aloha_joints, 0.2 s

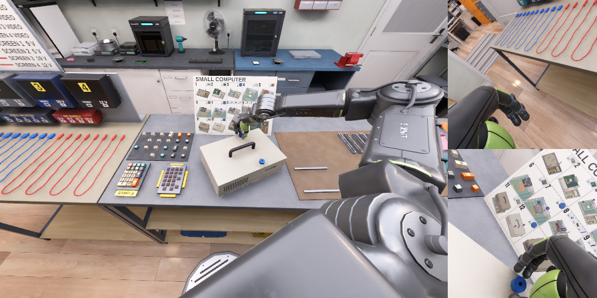R joints 108 70 -123 109 -120 47 -126, 503 -343 113, 0 -1 -100, 100 -1 0, 27, tips 15 26 124, 24 68 125, 6 68 125, -10 40 66, -21 39 59. L joints 124 104 -107 130 62 -88 58, 345 468 219, 0 0 -100, -82 -57 0, 39, tips 15 -20 124, 23 -74 126, 6 -74 125, -10 -40 66, -21 -39 60. Torso joints 466. Base. Head -28 48. Camera 91 -37 573, 59 -31 -74, -47 -88 0
[2.165, 1.821, -1.871, 2.268, 1.079, -1.543, 1.008, 0.41, 0.015, -0.020, 0.124, 0.023, -0.074, 0.126, 0.006, -0.074, 0.125, -0.010, -0.040, 0.066, -0.021, -0.039, 0.060, 1.893, 1.213, -2.149, 1.902, -2.089, 0.822, -2.202, 0.28, 0.015, 0.026, 0.124, 0.024, 0.068, 0.125, 0.006, 0.068, 0.125, -0.010, 0.040, 0.066, -0.021, 0.039, 0.059, 0.466, 0.000, 0.000, 0.000, -0.487, 0.837]

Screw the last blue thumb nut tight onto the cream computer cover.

[2.165, 1.821, -1.871, 2.268, 1.079, -1.543, 1.008, 0.41, 0.015, -0.019, 0.124, 0.023, -0.074, 0.126, 0.006, -0.074, 0.125, -0.010, -0.041, 0.065, -0.021, -0.039, 0.059, 1.899, 1.241, -2.156, 1.827, -1.832, 0.678, -2.662, 0.28, 0.015, 0.026, 0.124, 0.024, 0.068, 0.125, 0.006, 0.068, 0.125, -0.010, 0.040, 0.065, -0.021, 0.039, 0.059, 0.466, 0.000, 0.000, 0.000, -0.487, 0.837]
